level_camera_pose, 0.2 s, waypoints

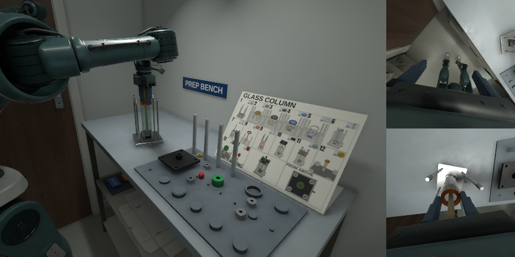R -212 214 895, 0 100 0, 71 0 -71, 46. L -614 73 873, 0 100 0, 97 0 -25, 110. Base. Camera 412, 1 36 93, 100 -3 0
R447553474500600500571500429046 L346518468500600500597500475110 B500500500

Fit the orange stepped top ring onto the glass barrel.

R447553474500600500571500429062
